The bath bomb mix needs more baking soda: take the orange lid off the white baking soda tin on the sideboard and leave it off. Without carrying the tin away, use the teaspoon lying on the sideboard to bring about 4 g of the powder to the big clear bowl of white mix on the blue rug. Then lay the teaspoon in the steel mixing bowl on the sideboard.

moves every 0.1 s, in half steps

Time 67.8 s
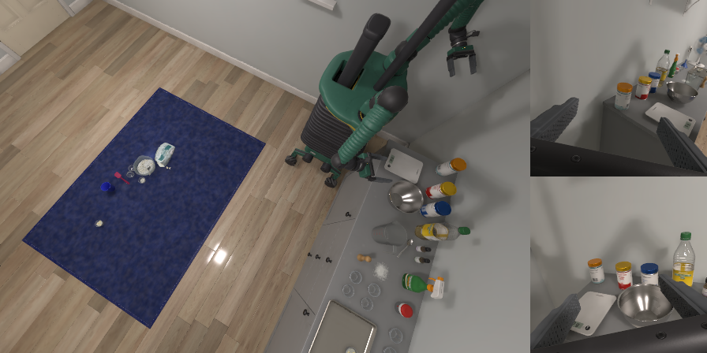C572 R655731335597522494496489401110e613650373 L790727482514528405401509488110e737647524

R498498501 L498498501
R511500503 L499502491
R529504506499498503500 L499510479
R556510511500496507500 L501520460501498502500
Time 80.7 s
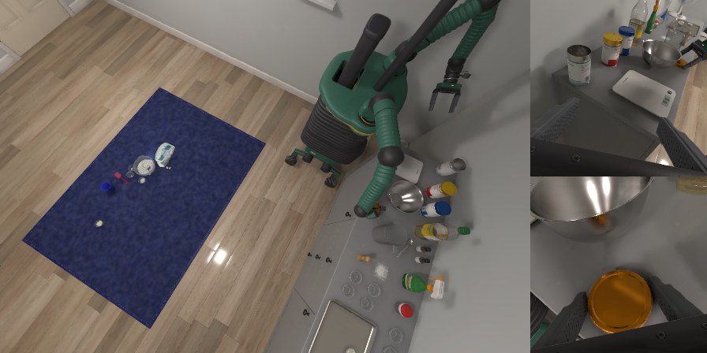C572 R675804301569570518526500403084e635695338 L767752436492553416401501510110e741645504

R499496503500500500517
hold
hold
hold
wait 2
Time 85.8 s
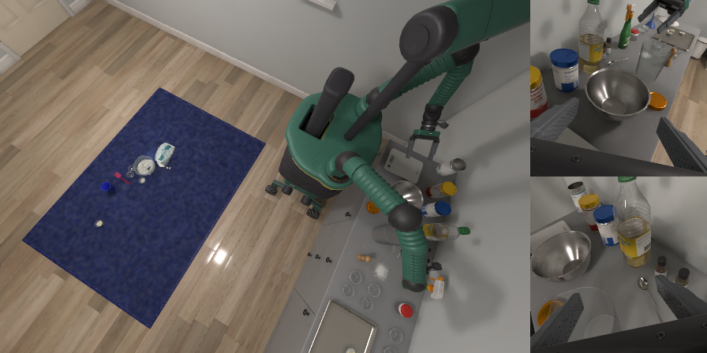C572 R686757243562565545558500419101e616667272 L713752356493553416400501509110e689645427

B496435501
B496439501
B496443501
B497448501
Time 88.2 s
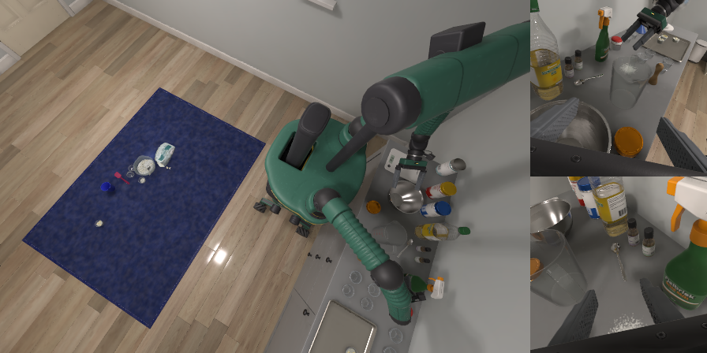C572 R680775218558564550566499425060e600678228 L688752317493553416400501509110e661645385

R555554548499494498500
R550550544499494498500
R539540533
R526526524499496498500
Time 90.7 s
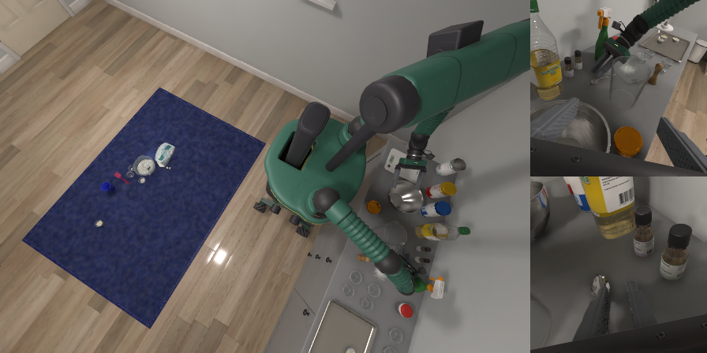C572 R706801238556564553569499428026e619705234 L688752317493553415400501509110e661645385

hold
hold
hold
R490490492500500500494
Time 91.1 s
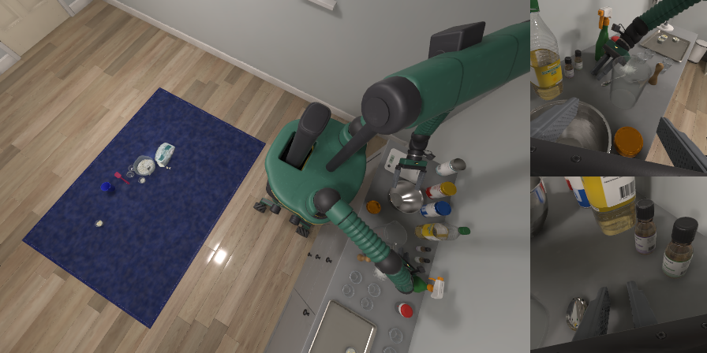C572 R706803239556564552569499428026e620706235 L688752317493553415400501509110e661645385

R480482482
R471476475
R467472476
R458474477
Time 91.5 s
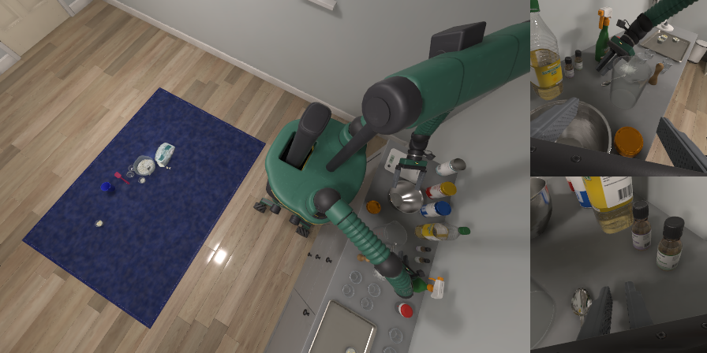C572 R701799234556564552569499428020e616702232 L688752317493553415400501509110e661645385

R449480477504498502500
R441484480507496503500
R436486483508496502500
R434488484508496502500
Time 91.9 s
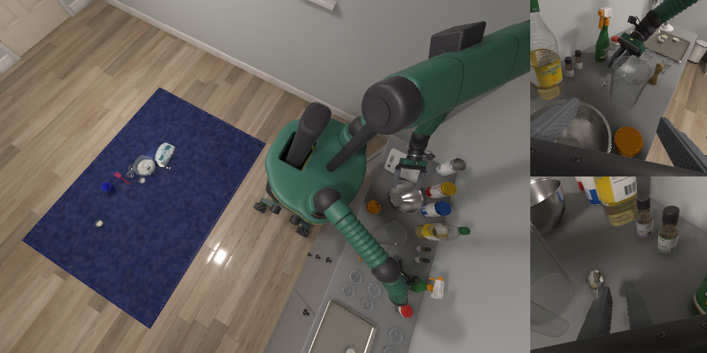C572 R690796229554563555570502429020e610698228 L688752317493553415400501509110e661645385

R436490487507496503500
R450498498507496503500
R466510509
R483518515
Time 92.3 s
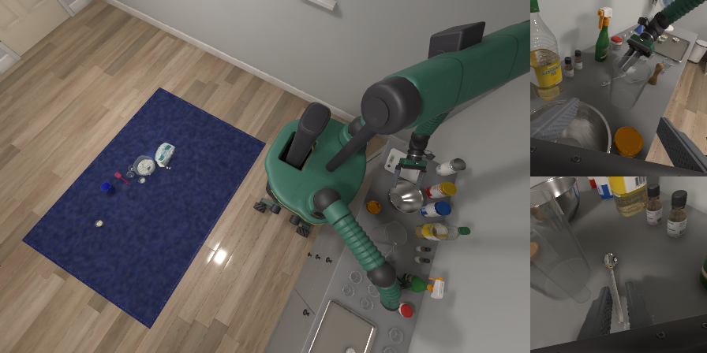C572 R680797228552562559572506431020e606697226 L688752317493553415400501509110e661645385

R496518516
R503516517
R505512516
R507508512
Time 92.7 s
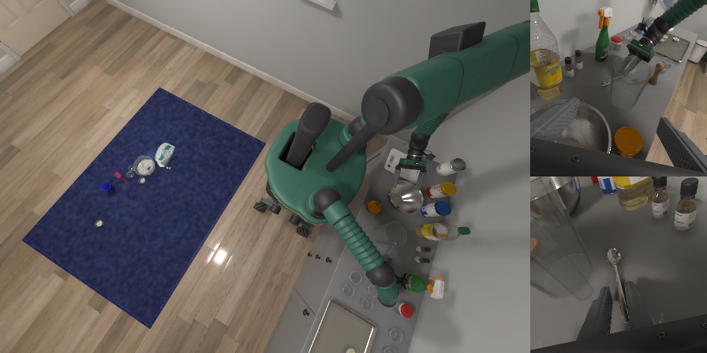C572 R680801231552562559572506431020e607699226 L688752317493553415400501509110e661645385

R509508511
R508506509
R505506509
hold
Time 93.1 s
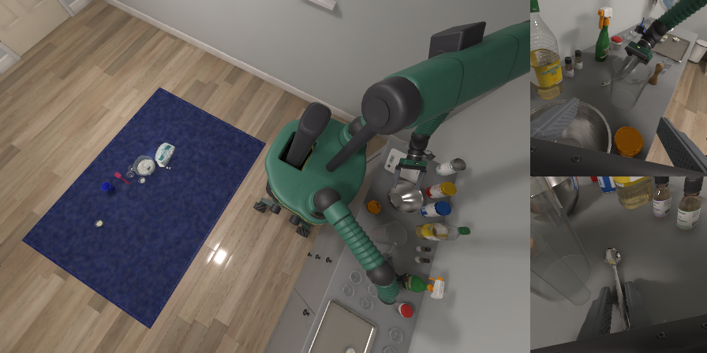C572 R681803233552562559572506431020e608701226 L688752317493553415400501509110e661645385

hold
R499496503
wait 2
R500498500
R500500500
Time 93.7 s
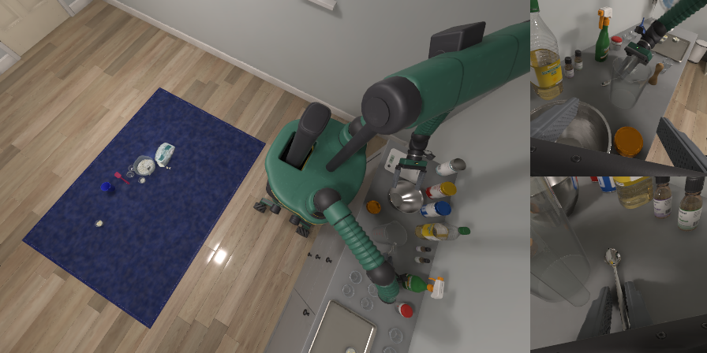C572 R682803233552562559572506431020e608701226 L688752317493553415400501509110e661645385

hold
R498500501
hold
hold
R498500501500500500480
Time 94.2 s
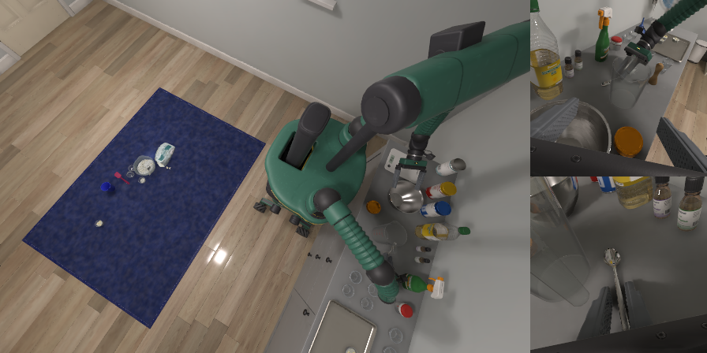C572 R682803233552561559572506431020e608701226 L688752317493553415400501509110e661645385

hold
hold
hold
hold
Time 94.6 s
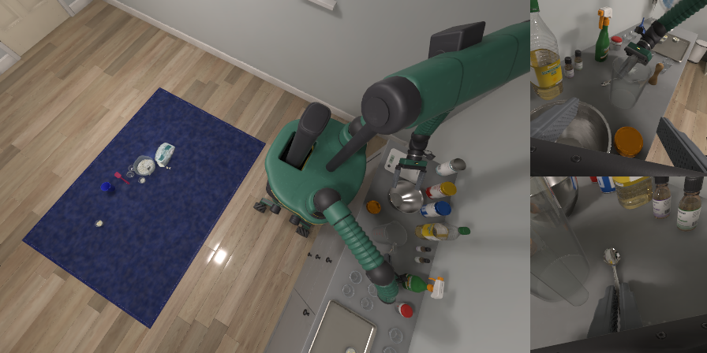C572 R682803233552561559572506431006e608702226 L688752317493553415400501509110e661645385

hold
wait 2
R504484495
R510466489
R514448484
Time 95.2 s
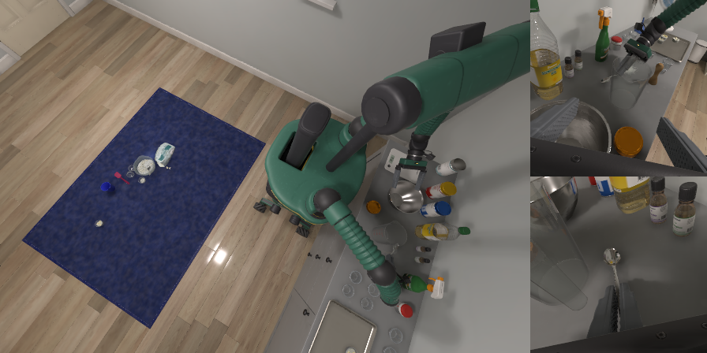C572 R683799231552562559572506431006e608700227 L688752317493553415400501509110e661645385

R511436484
R510422485
R505412485
R502406485
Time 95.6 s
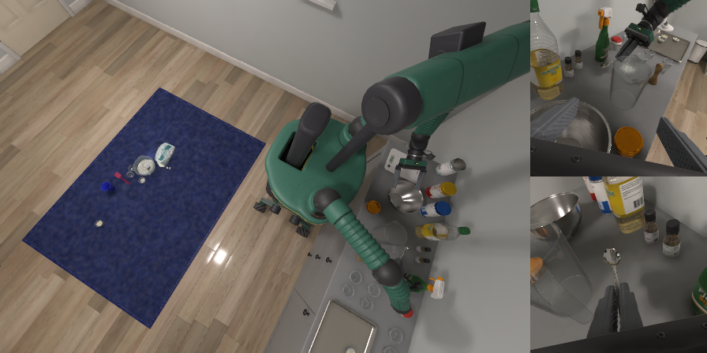C572 R685783228552562559572506430006e608690228 L688752317493553415400501509110e661645385

R496404482501500502500
R477410477499504503500
R455422469499510505500
R430444458499514505500
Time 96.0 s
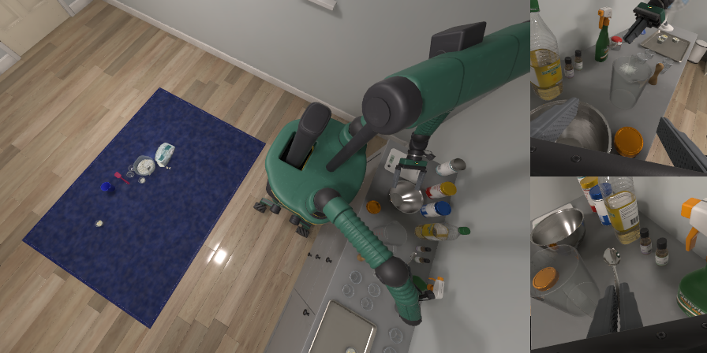C572 R679766222553564555568507427006e603677230 L688752317493553415400501509110e661645385

R411464454498518508500
R400476451496520509500
R397480450497520511500
R396482453497518511500
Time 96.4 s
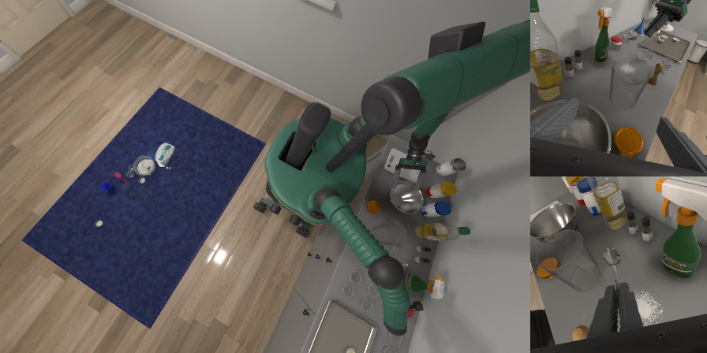C572 R659762211556569546556509418006e592665232 L688752317493553415400501509110e661645385

R396484453497518511500
R398484452496520509500
R398484452496520509500
R397482450495520510500
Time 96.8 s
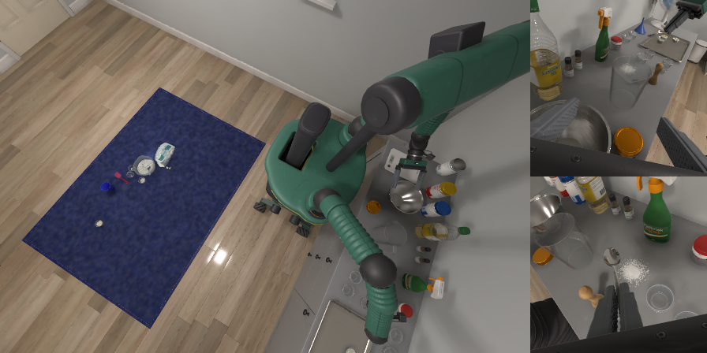C572 R638759200557574536543510410006e582659234 L688752317493553415400501509110e661645385

R398482452496520512500
R398482452497520511500
R396482453496520509500
R396482453496520509500
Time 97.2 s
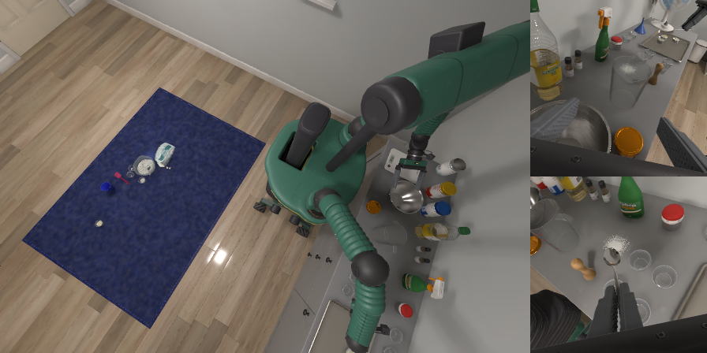C572 R617756190556579525528510405006e575655235 L688752317493553415400501509110e661645385

R398482452496522509500
R398482452496522509500
R396482453495520510500
R396482453496520512500
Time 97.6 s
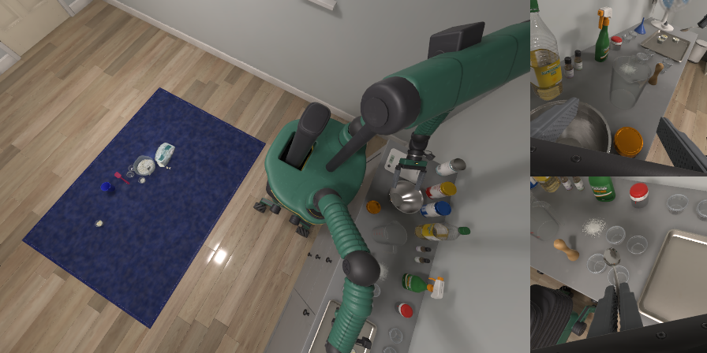C572 R595753179554583514513509401006e568654236 L688752317493553415400501509110e661645385

R398482452496520512500
R398482452495520510500
R395482451495522510500
R399482454496520509500
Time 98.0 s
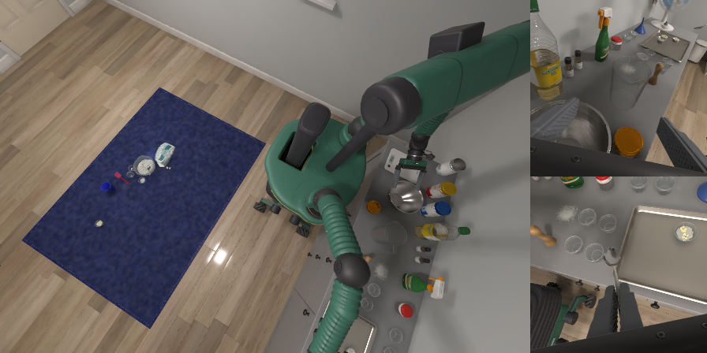C572 R574749168549587504497506400006e562656234 L688752317493553416400501509110e661645385

R408482460495518508500
R429486468495514508500
R453490480496510505500
R476492491499506503500
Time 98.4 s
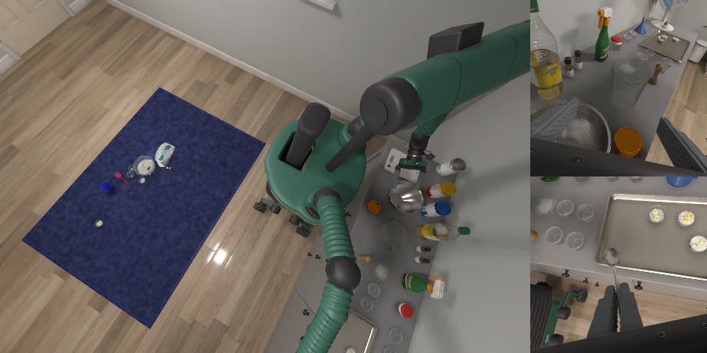C572 R561748162545589498488504401006e557660232 L688752317493553416400501509110e661645385

hold
hold
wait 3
R500496504
hold
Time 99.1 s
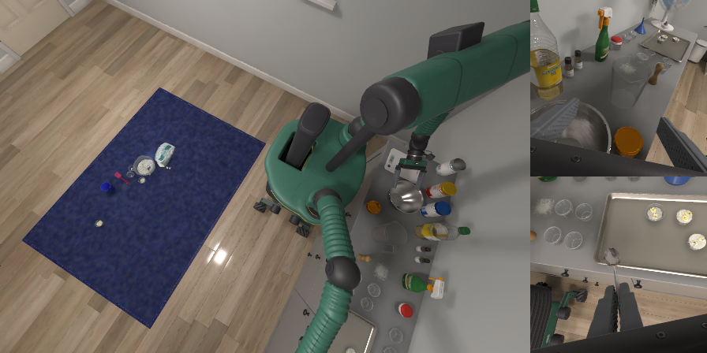C572 R560747162545589498487504401006e557660232 L688752317493553416400501509110e661645385

hold
hold
B500502501
B498508506
B496516512
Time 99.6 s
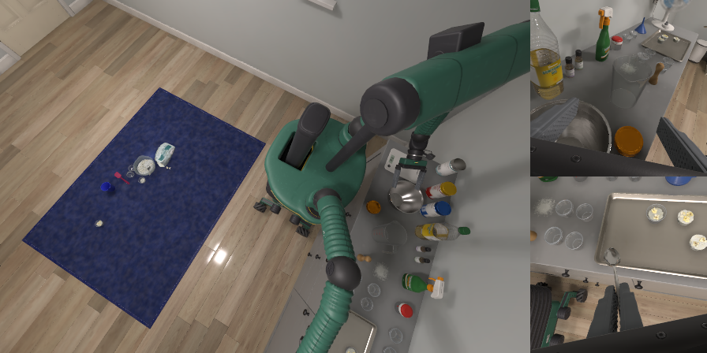C572 R562748162545589499488505401006e558660233 L688752318494553416400501508110e661645387

B494524518
B492532524
B490540530
B488546535
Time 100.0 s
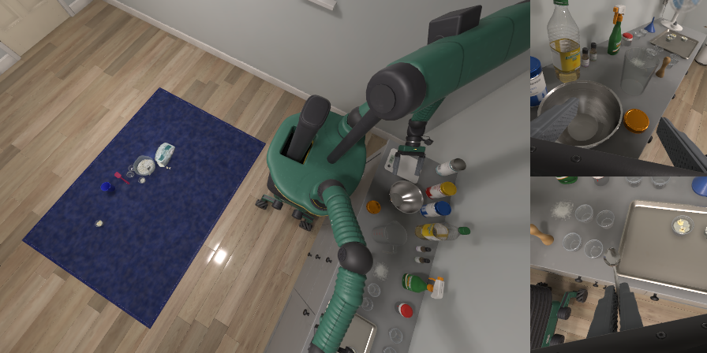C572 R578748175545589502495505400006e570659246 L693752340500553415400501501110e662645406

B486551539
R499496505497500499500 B484556543
B483561547
B482564549
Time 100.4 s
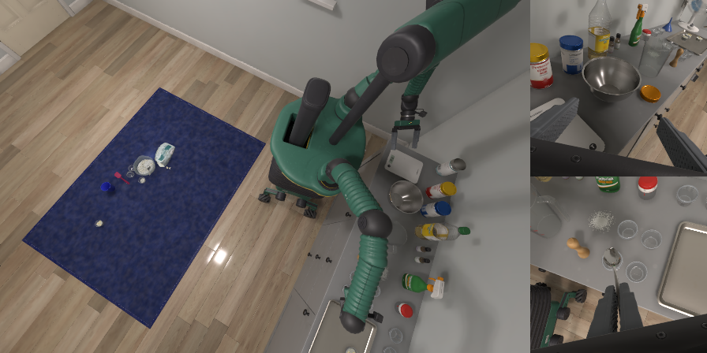C572 R606748201544589507508504400006e588659271 L698752380511553416401501488110e658645441

B481566551
B481567552
B481568552
R496496500 B481567551
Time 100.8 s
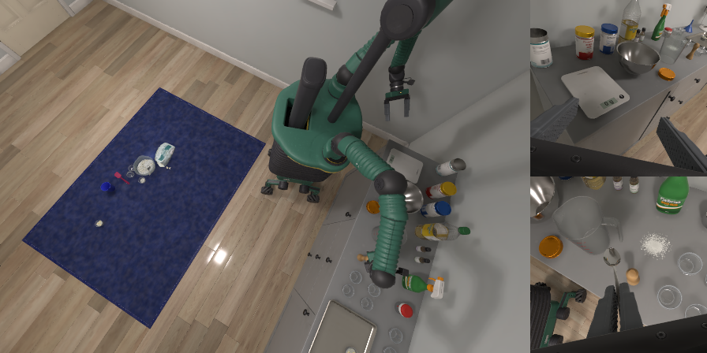C572 R634747238543589514523504403006e605659302 L697752428524553419404501473110e648645482

B482564550
B483561548
B484558544
B485553540
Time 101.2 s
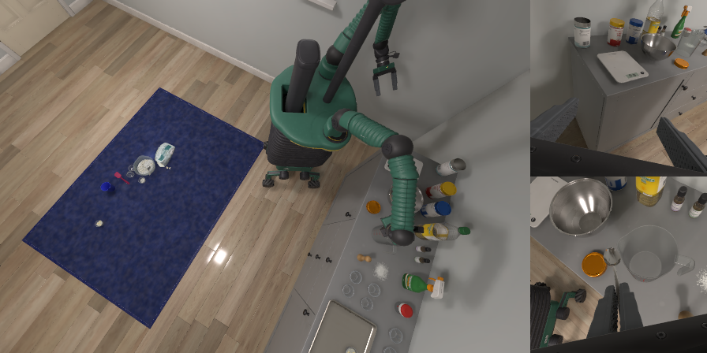C572 R654747274540589519537503407006e616660334 L689752472535553423409501459110e633645517

B487547536
B488541533
B490535527
B493526520
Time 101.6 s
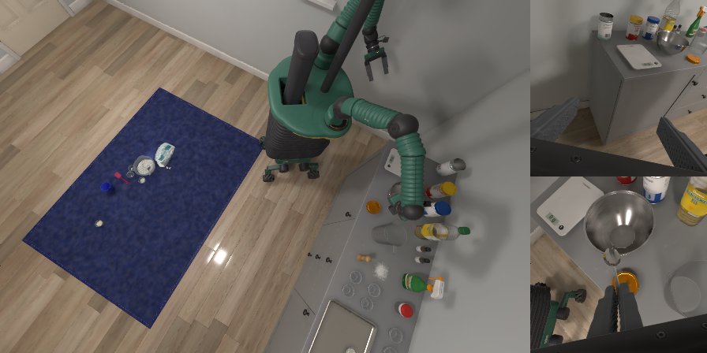C572 R666748299538589524546504411006e621657357 L682752499542553427413501450110e619645541

B495518513
B498509507
R505510492503500501500 B503501505
R505512490 B513494512
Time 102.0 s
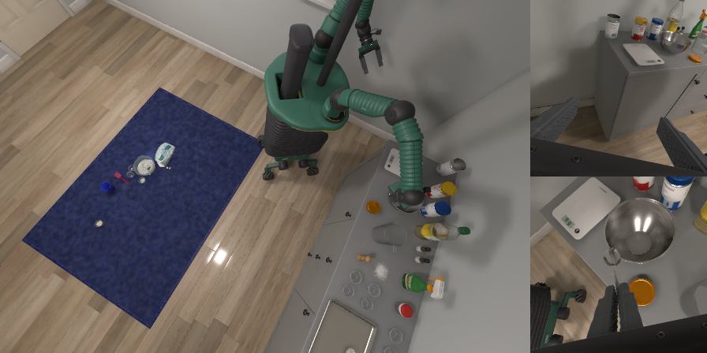C572 R667746309538589524549503413006e622658363 L677752509545552428415501448110e615645547

B525489524
B536486537
B545484547
B553483555
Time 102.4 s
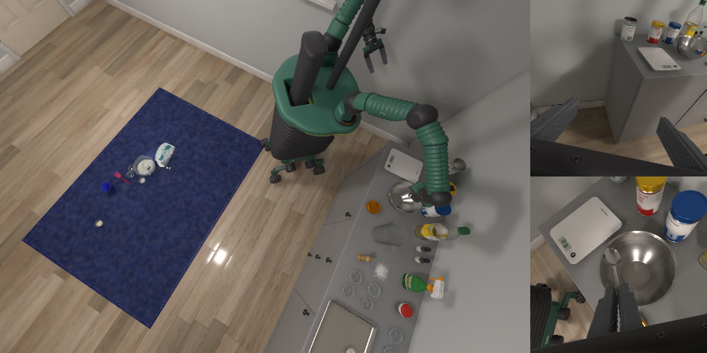C572 R699747314535589529558504418006e648658365 L687752515552553433421501439110e621645547

B557482559
B559481562
B557480561
B552481556
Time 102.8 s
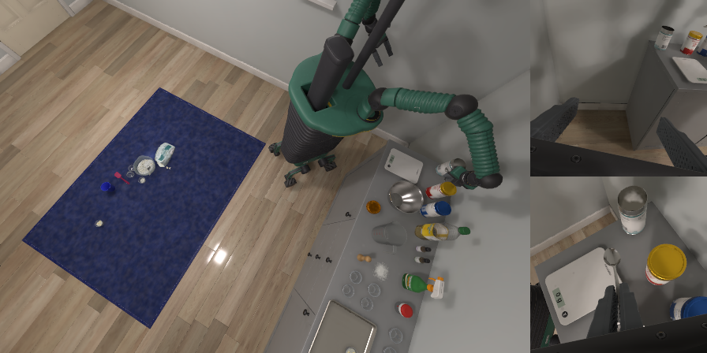C572 R750748337529589534572504430006e692660376 L703752531563553444433501426110e632645551

B545483548
B535487538
B524492526
B511497513
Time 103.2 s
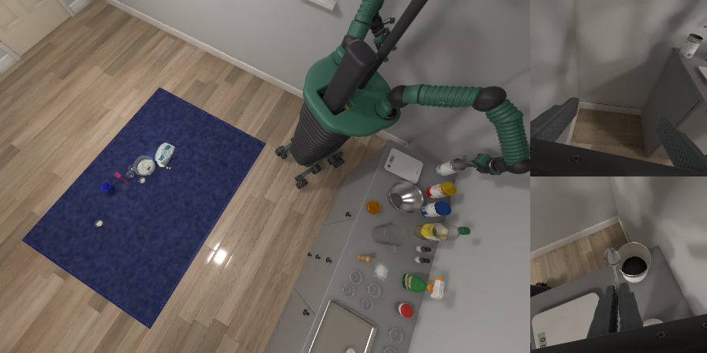C572 R781748354524589538579504439006e717659387 L711752542569553451442501418110e638645553

hold
hold
hold
hold
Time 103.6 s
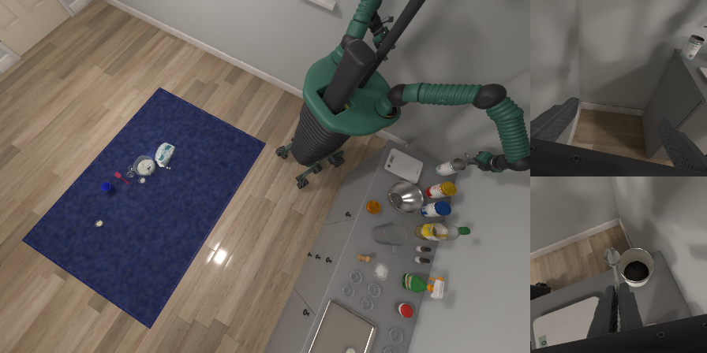C572 R781747355525589538580504440006e718659387 L709752543570553452443501418110e638645553

hold
hold
hold
hold
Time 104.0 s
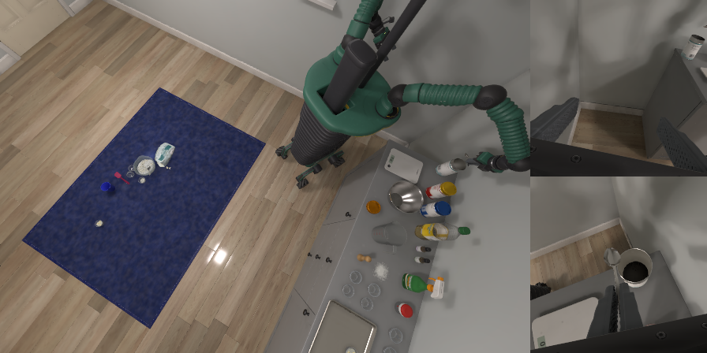C572 R781748355524589538580504440006e719660387 L710752543570553452443501418110e638645553

hold
hold
R501496502495500503500
R504496500488498507500
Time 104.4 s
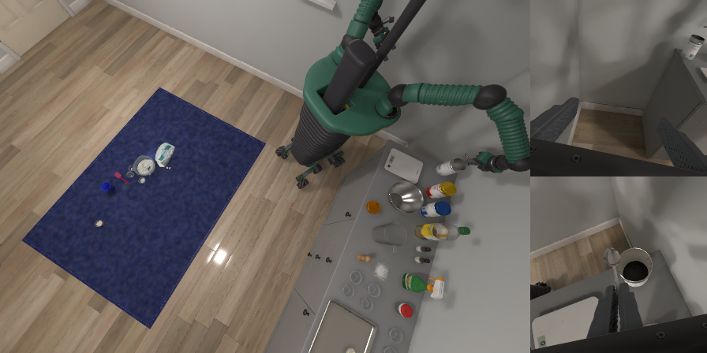C572 R782748355524590537580504439006e719659388 L710752543570553452443501418110e638645553

R510496497479496512500
R514494496473496517500
R517492497468496520500
R517492497466496521500
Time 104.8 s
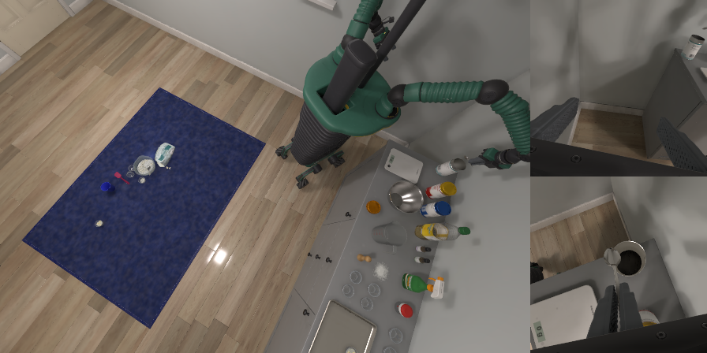C572 R785747354513597521581502441006e723659394 L710752543570553452443501418110e638645553

R517492494466496521500
R517492494466496521500
R516492495466494521500
R516492495465494519500
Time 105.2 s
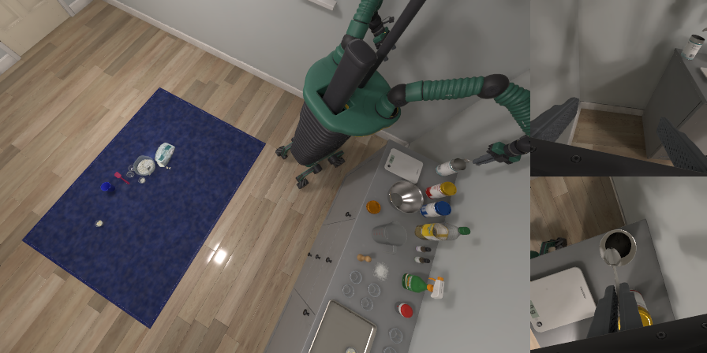C572 R789746353497600497583501444006e730662403 L710752543570553452443501418110e638645553

R515502498466496518500
R515516502471498518500
R512536509474498516500
R508552514478498511500
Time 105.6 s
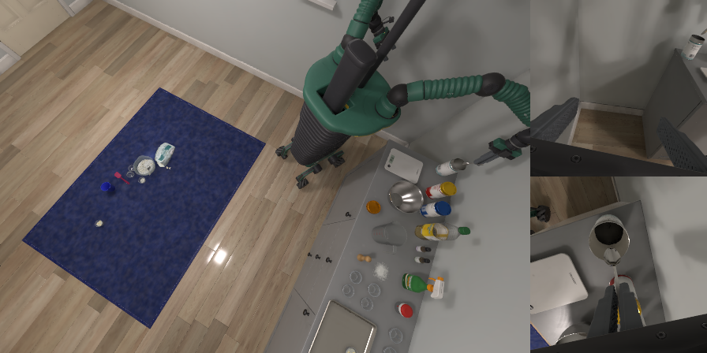C572 R792750354485596476584499445006e737669411 L710752543570553452443501418110e638645553

R505558516482500509500
R505558516484500508500
R504556514488500507500
R505552511491500505500
